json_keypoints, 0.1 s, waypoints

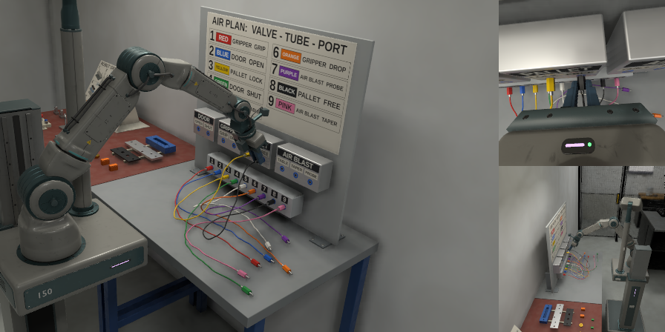R 110 683 1073, 1 51 -86, 100 -1 0, 15. Base. Camera 1134 -386 1686, -65 65 -40, 68 73 8
{"arm": {"points": [108.7, 621.5, 1175.8, 92.4, 682.9, 1072.5, 127.1, 682.5, 1072.6]}, "base": [0.0, 0.0, 0.000]}

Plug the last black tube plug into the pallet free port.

{"arm": {"points": [108.5, 632.2, 1175.4, 99.2, 694.1, 1072.5, 119.6, 693.8, 1072.6]}, "base": [-0.8, 0.0, 0.001]}
